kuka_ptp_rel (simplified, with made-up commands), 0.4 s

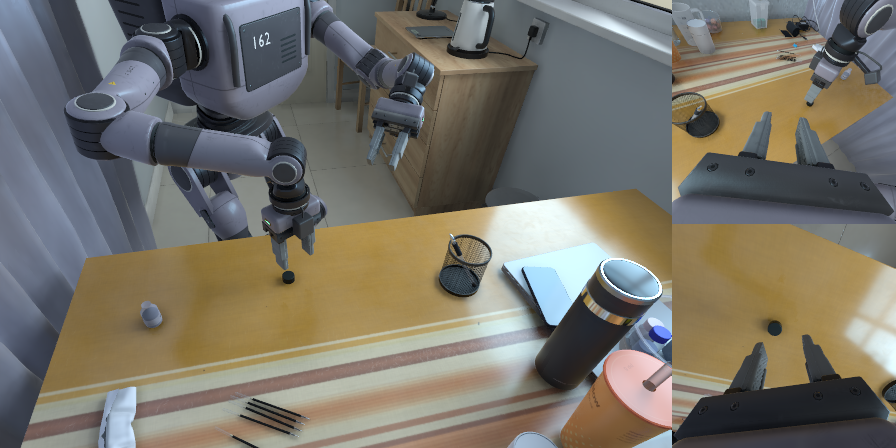R joints 85 60 -94 92 -93 81 -131, 472 -364 74, 3 1 -100, 30 95 1, 50. L joints 66 -6 -48 62 -106 65 -34, 539 -158 204, 12 -81 -57, -99 -15 1, 36. Torso joints 308. Camera 811 -779 624, -39 64 -66, 84 54 3

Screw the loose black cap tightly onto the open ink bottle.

R: PTP_REL {A1 -2.56, A2 0.94, A3 -0.95, A4 -0.08, A5 -0.87, A6 -2.28, A7 -6.89}
L: PTP_REL {A1 -0.02, A2 0.02, A3 -0.01, A4 0.06, A5 -0.02, A6 0.00, A7 0.03}
